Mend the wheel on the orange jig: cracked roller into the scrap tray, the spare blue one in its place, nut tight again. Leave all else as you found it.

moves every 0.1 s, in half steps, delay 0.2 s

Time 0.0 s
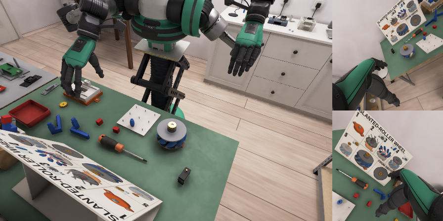C543 R442589371500600501458501409096t515488623i521606624m504606625r487607622l472604602e404569458 L565580399501600500541500591096t515512623i521394624m504394625r487393622l472396602e602601459

hold
B500503500
B500511500
B500523500
R508500497 B501534500
B501543500
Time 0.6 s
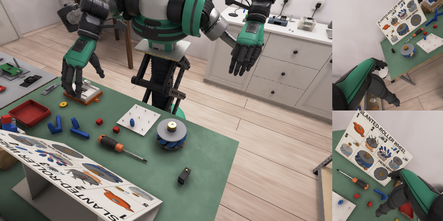C543 R445589370500600500458501409096t515488623i521606624m504606625r487607622l472604602e408569456 L568579398501600500541500591096t515512623i521394624m504394625r487393622l472396602e606601457

B501549501
L502500500 B500552501
B501552500
B501550500
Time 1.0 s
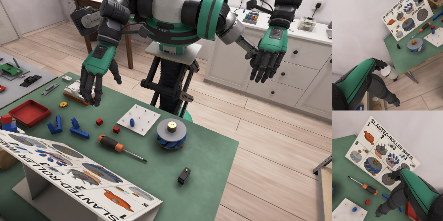C543 R464590361500600501459501409096t515488623i521606624m504606625r487607622l472604602e425569448 L587580389501600500541500591096t515512623i521394624m504394625r487393622l472396602e623601449

B501545500
B500537500
B500527500
B500515501
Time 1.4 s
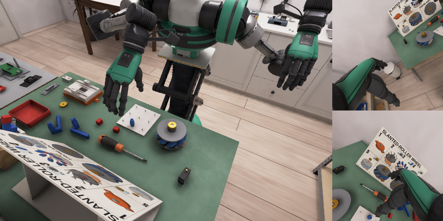C543 R483590352500600501458501409096t515488623i521606624m504606625r487607622l472604602e442569440 L605580380500600500541500591096t515512623i521394624m504394625r487393622l472396602e640601441

hold
hold
hold
hold
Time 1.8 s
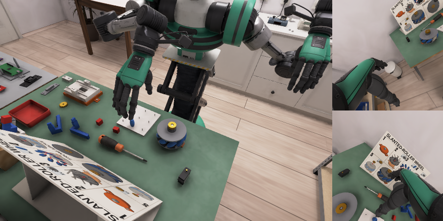C543 R484589351500600501459501409096t515488623i521606624m504606625r487607622l472604602e445569438 L607580380501600500541500591096t515512623i521394624m504394625r487393622l472396602e643601439

hold
hold
hold
hold
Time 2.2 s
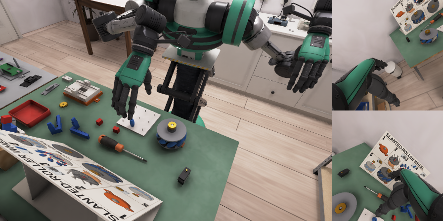C543 R484590351500600501459501409096t515488623i521606624m504606625r487607622l472604602e445569438 L607580380501600500541500591096t515512623i521394624m504394625r487393622l472396602e643601439

hold
Li501500500r500508501l500501501
Li502500500m501500500r500538496l502520507
Lm502500500r502562471l505552498
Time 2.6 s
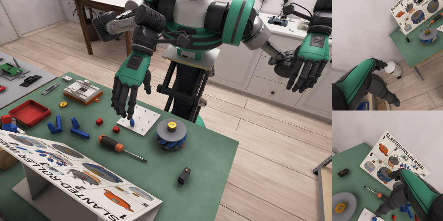C543 R484590351500600501459501409096t515488623i521606624m504606625r487607622l472604602e445569438 L607580380501600500541500591096t515512623i521394624m504394625r487395622l472396602e643601439

Li502500500r503551451l507561471
Lr503524453l505538452
Ll502512465
Lr500500491l500499484
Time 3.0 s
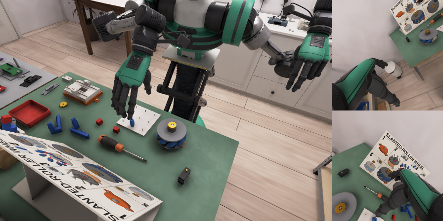C543 R484590351500600501459501409096t515488623i521606624m504606625r487607622l472604602e445569438 L607580380501600500541500591096t515512623i524395624m506394625r490460575l479462576e643601439

Lr500500498
R495502513500496500500 Lt500495501i500509501m500506500r500500499l500499497
R488510534500492500500 Lt500489501i500514501m500511500
R478518557500486500500 Lt500489501i500513500m500512500
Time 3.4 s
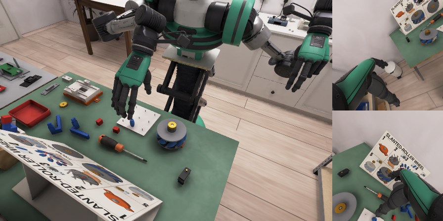C543 R484590352500600501459500409096t515488623i521606624m504606625r487607622l472604602e445569439 L607580380501600500541500591096t515511623i524398625m506395625r490460567l478461560e643601439

R472522576500480500500 Lt500488500i500511500m500512500
R467526586500476500500 Lt500488500i500512500m500512500
R468528590500476500500 Lt500487500i500512500m500512500
R468530592502476500500 Lt500488500i500505500m500512500
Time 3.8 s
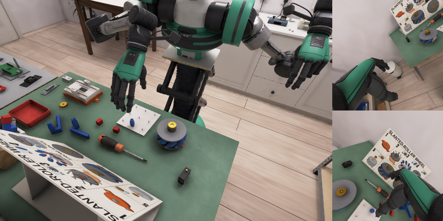C543 R479594366500600500471499404096t515488623i521606624m504606625r487607622l472604602e432575449 L607580380501600500541500591066t515495624i524415625m506412625r490460566l478461560e643601439

R468530592502476500500e438518590 Lt500496500i500504500m500505500
R468528592502476500500 Lt500497500m500504500
R468528590502476500500 Lt500501500i500501500m500501500
R471526580502478500500 Lt501487498i499506499m500507498r500499498l501500499
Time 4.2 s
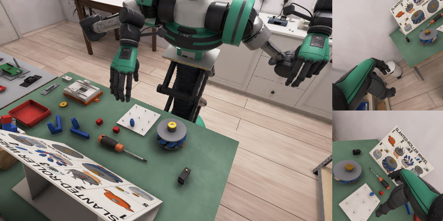C543 R472601387500600499490499401096t515488623i521606624m504606625r487607622l472604602e419580467 L607580380501600500541500591047t515485624i524423625m506423625r490460566l478461560e643601439

R477520563502482500500 Lt500498500i500501500m501501500r500499500l501500500
R486512540502488500500 Lt500492499i500504499m500504499r500500499
R494506517 Lt499504501i500497501m500497501r500500501
hold
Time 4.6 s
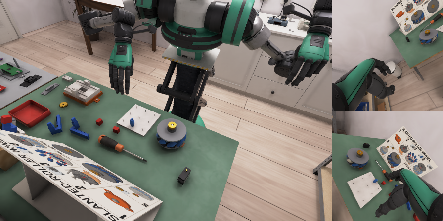C543 R468604398500600500500500400096t515488623i521606624m504606625r487607622l472604602e413581483 L607580380501600500541500591038t516479624i524426625m506426625r490460566l479461559e643601439

R500500500
hold
hold
L496500498500502500500
L491502495500504502500
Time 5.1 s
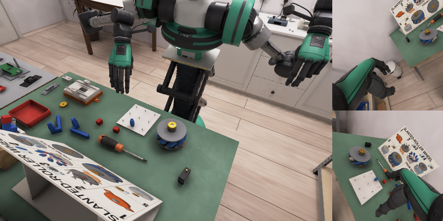C543 R467604398500600500501500400096t515488623i521606624m504606625r487607622l472604602e413581484 L607580380501600500541500591044t515482625i523424626m506423625r490460566l479461560e643601439

L483502490500506504500e495504491
L476502487499508506500e490506485
L468504483499512506500e490508481
R500500500 L460506480499514508500e487508477
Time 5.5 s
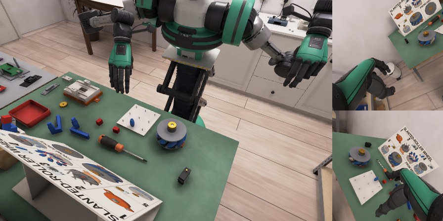C543 R467604398500600500501500400096t515488623i521606624m504606625r487607622l472604602e413580484 L603580378498600500546501589044t515482625i523424626m506423625r490460566l479461560e642602437

L451506477499516510500e487506473
L445504476499520510500e484506470
L437506475499522510500e482506466
L431504474497522510500e478504464
